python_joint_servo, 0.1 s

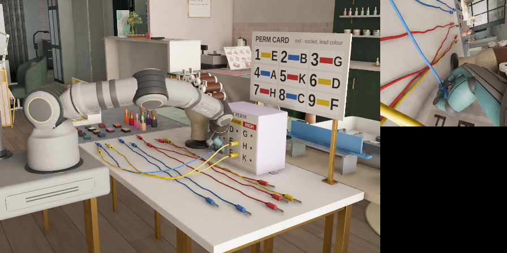R joints -142 -77 -124 67 -16 38 -111, 641 37 39, 47 0 -88, 0 100 0, 2, tips 16 29 90, 15 49 92, 5 37 53. Torso joints 578. Base. Camera -204 -1055 486, 53 81 -25, 83 -55 0
arm.servo_j([-2.483, -1.339, -2.157, 1.167, -0.281, 0.662, -1.934])
arm.gripper.move(0.002)
arm.move_thumb(0.016, 0.029, 0.090)
arm.move_index(0.015, 0.049, 0.092)
arm.move_middle(0.005, 0.037, 0.053)
torso.move(0.578)
base.move(0.000, 0.000, 0.000)

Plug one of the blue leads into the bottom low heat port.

arm.servo_j([-2.531, -1.373, -2.156, 1.060, -0.283, 0.704, -1.939])
arm.gripper.move(0.000)
arm.move_thumb(0.018, 0.050, 0.078)
arm.move_index(0.020, 0.028, 0.076)
arm.move_middle(0.005, 0.038, 0.053)
